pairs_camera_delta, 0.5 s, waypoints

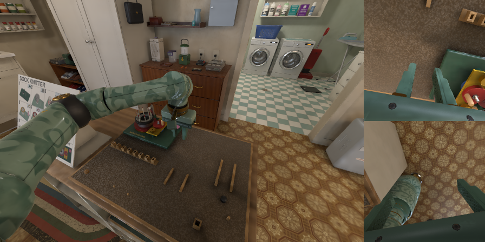R 447 174 162, 0 80 60, 91 25 -33, 110. L -8 54 534, 3 74 67, -91 -26 32, 30. Base. Camera 469, 0 -80 -60

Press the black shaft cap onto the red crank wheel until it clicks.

L: position x=+111 y=+132 z=-103 rotation rx=-4.4 ry=-0.9 rz=+0.8 | base forward=+0 left=+0 turn_left=+0.0
